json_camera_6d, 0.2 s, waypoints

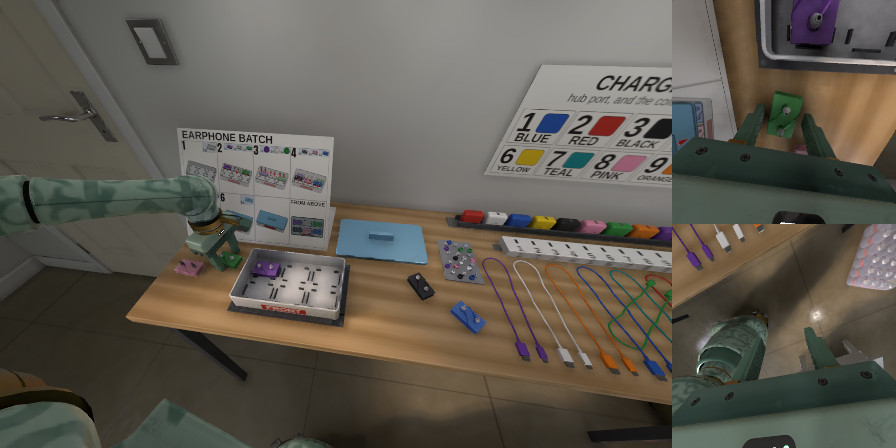R 477 271 192, 1 70 71, 94 23 -24, 56. L -287 89 596, -1 71 70, -32 67 -67, 52. Base. Camera 1260, 0 -71 -70
{"right": {"position": [0.477, 0.271, 0.192], "rotation": [0.337, -0.671, 0.661, 0.942, 0.233, -0.243], "gripper": 0.056}, "left": {"position": [-0.287, 0.089, 0.596], "rotation": [0.949, 0.227, -0.219, -0.316, 0.667, -0.675], "gripper": 0.052}, "base": [0.000, 0.000, 0.000]}

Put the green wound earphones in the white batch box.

{"right": {"position": [0.477, 0.271, 0.192], "rotation": [0.337, -0.671, 0.661, 0.941, 0.233, -0.243], "gripper": 0.056}, "left": {"position": [-0.287, 0.089, 0.596], "rotation": [0.949, 0.227, -0.219, -0.316, 0.667, -0.675], "gripper": 0.027}, "base": [0.000, 0.000, 0.000]}
